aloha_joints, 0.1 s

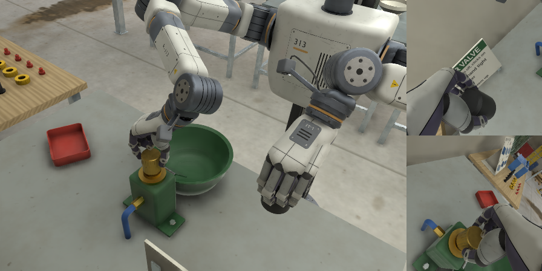R joints 112 22 -113 87 85 -103 134, 595 -175 980, 1 1 -100, 24 -97 0, 26, tips 15 18 125, 15 75 125, 7 43 74, -10 40 66, -21 39 60. L joints 105 40 -85 106 74 -81 58, 567 114 1072, 0 0 -100, -99 17 0, 47, tips 15 -13 125, 21 -75 125, 4 -76 126, -13 -68 122, -28 -70 110. Torso joints 627. Base. Camera 962 214 1508, -63 -42 -65, -59 81 5
[1.839, 0.704, -1.480, 1.856, 1.300, -1.415, 1.009, 0.49, 0.015, -0.013, 0.125, 0.021, -0.075, 0.125, 0.004, -0.076, 0.126, -0.013, -0.068, 0.122, -0.028, -0.070, 0.110, 1.949, 0.382, -1.978, 1.511, 1.483, -1.798, 2.341, 0.27, 0.015, 0.018, 0.125, 0.015, 0.075, 0.125, 0.007, 0.043, 0.074, -0.010, 0.040, 0.066, -0.021, 0.039, 0.060, 0.627, 0.000, 0.000, 0.000]

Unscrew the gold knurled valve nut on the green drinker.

[1.839, 0.701, -1.480, 1.857, 1.299, -1.416, 1.012, 0.33, 0.016, -0.039, 0.120, 0.019, -0.061, 0.123, 0.005, -0.066, 0.123, -0.012, -0.067, 0.121, -0.028, -0.070, 0.110, 1.971, 0.294, -2.062, 1.363, 1.665, -1.844, 2.518, 0.10, 0.015, 0.024, 0.124, 0.015, 0.070, 0.125, 0.007, 0.044, 0.073, -0.010, 0.040, 0.066, -0.021, 0.039, 0.060, 0.628, 0.000, 0.000, 0.000]
